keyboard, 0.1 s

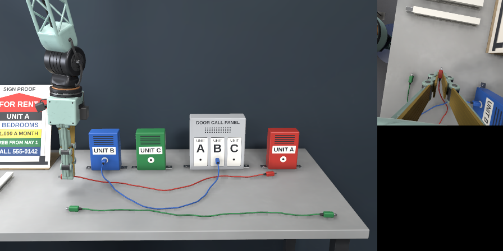R -368 509 1155, -6 100 0, -4 0 100, 13. Base. Camera 584, 0 30 95, 100 0 0

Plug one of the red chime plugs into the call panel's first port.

> d19 r5 w3 e4 x13
